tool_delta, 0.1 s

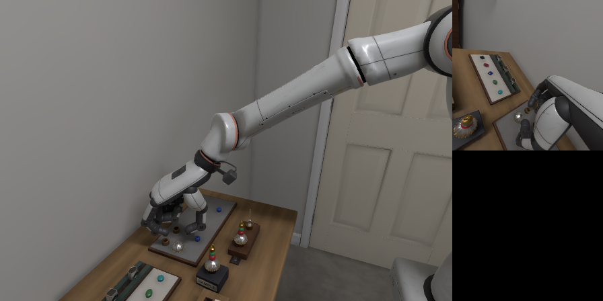R -118 447 518, 0 100 -1, -99 0 -12, 20, tips 24 37 155, 24 96 157, 8 61 105, -14 57 94, -31 55 84. Camera 497, 0 39 92, 100 -1 0

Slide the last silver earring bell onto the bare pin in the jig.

R501501506500500500499t500500500i500500500m500500500r500500499l500500500
